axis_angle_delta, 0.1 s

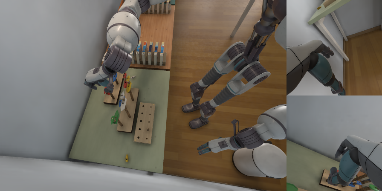R 774 -16 1015, 10 2 -100, 86 -50 8, 23, tips 24 28 133, 25 86 135, 9 55 91. L 249 382 652, 0 0 -100, -100 0 0, 119, tips 21 14 152, 30 -130 154, 6 -130 154. Base. Camera 622 402 1627, -6 -46 -89, -96 28 -8

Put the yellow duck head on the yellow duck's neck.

right position: -0.3 6.8 0.0; rotation: 0.68 -0.23 0.69 3.6; gripper: 2.1; thumb: 0.0 0.2 0.0; index: 0.0 0.0 0.0; middle: -0.1 0.0 0.2
left position: 0.0 0.0 0.0; rotation: -0.49 -0.85 0.19 0.1; thumb: 0.0 0.0 0.0; index: 0.0 0.0 0.0; middle: 0.0 0.0 0.0
base: 0.0 0.0 0.0
